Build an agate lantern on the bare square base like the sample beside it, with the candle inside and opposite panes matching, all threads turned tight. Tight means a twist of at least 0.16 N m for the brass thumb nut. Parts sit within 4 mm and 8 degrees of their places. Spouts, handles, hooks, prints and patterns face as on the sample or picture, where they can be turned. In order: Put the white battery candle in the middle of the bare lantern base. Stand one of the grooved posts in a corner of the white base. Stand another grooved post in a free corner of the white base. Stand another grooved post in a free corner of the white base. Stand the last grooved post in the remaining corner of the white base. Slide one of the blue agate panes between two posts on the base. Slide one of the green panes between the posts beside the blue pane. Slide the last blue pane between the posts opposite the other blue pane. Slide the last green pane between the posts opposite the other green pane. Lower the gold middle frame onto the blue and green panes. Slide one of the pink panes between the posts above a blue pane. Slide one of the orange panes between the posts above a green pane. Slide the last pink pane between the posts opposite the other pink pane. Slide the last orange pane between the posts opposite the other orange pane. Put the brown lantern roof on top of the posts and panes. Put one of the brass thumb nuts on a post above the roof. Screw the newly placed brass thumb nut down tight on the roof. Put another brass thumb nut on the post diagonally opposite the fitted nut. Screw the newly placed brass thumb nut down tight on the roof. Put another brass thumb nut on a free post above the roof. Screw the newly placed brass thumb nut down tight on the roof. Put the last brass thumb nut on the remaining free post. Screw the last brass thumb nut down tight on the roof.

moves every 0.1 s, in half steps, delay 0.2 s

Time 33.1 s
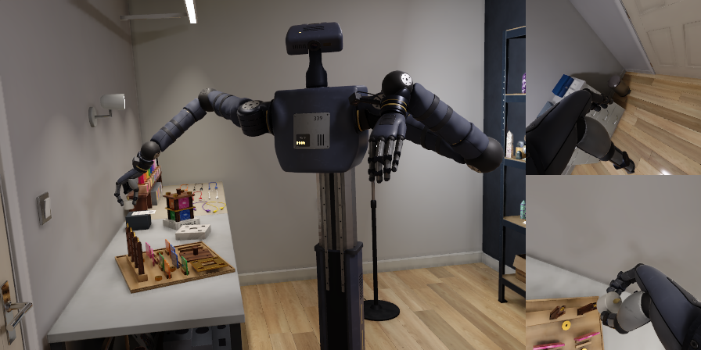C509 R362591715499600500401499514031t516522625i523568626m506569626r490543556l478542551e445499745 L564546530500600500549500587096t515512623i521394624m504394625r487393622l472396602e639544566

R486500436500490500500 B500500475
R486500436500488500500 L500500502 B500500475
R486500434500490500500 B500500476
R486500434500490500500 L500500500 B500500475
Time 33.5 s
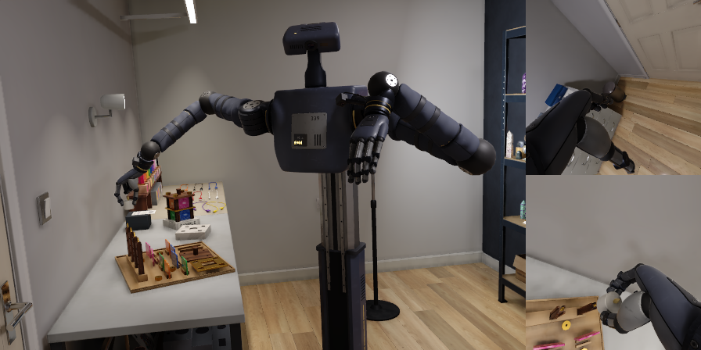C509 R362592715499600500401499514031t516522625i523568626m506569626r490543556l478542551e445502749 L553546529500600500555500583096t515512623i521394624m504394625r487393622l472396602e631544560

R484498433500490502500t500508498i500496499 B500500475
R486498436500490500500e472520482 B500500475
R486500434498490500500e472522482 B500500476
R484500435498490500500 B500500476
